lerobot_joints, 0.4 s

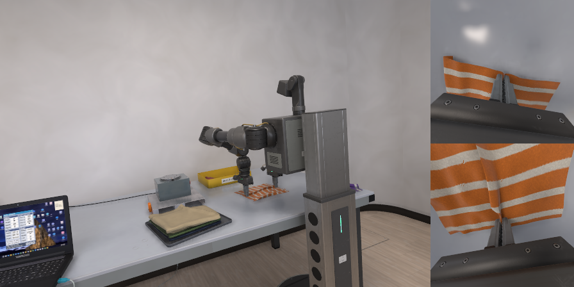R joints 92 8 -118 110 -62 -7 94, 421 -79 14, 1 0 -100, 100 10 1, 4. L joints 94 20 -123 122 -60 -13 103, 393 165 14, 0 0 -100, 100 9 0, 3. Torso joints 702. Base. Camera -987 896 545, 92 -37 -12, -38 -92 -11
{"right_j1.pos": 92.4, "right_j2.pos": 7.7, "right_j3.pos": -118.5, "right_j4.pos": 110.1, "right_j5.pos": -62.4, "right_j6.pos": -7.4, "right_j7.pos": 94.5, "right_grip.pos": 3, "left_j1.pos": 94.0, "left_j2.pos": 19.8, "left_j3.pos": -123.3, "left_j4.pos": 122.3, "left_j5.pos": -60.2, "left_j6.pos": -13.1, "left_j7.pos": 103.1, "left_grip.pos": 3, "t1.pos": 702.2, "forward.pos": 0.0, "left.pos": 0.0, "turn_left.pos": 0.0}

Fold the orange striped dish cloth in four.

{"right_j1.pos": 93.5, "right_j2.pos": 8.1, "right_j3.pos": -117.8, "right_j4.pos": 111.1, "right_j5.pos": -63.0, "right_j6.pos": -6.4, "right_j7.pos": 95.1, "right_grip.pos": 5, "left_j1.pos": 95.0, "left_j2.pos": 20.1, "left_j3.pos": -122.8, "left_j4.pos": 123.5, "left_j5.pos": -60.9, "left_j6.pos": -12.4, "left_j7.pos": 104.1, "left_grip.pos": 5, "t1.pos": 701.8, "forward.pos": 0.0, "left.pos": 0.0, "turn_left.pos": 0.0}
